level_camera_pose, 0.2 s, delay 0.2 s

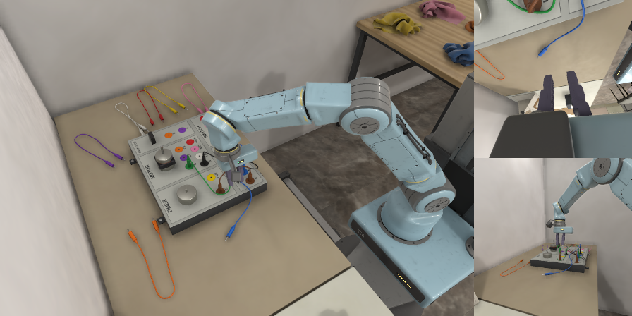R -25 751 592, 10 97 -20, 89 0 45, 20. Base. Camera 918, -1 74 67, 100 2 0
R494688398510597480589500545020 B500500500

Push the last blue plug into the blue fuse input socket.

R492695393507593465598500519020
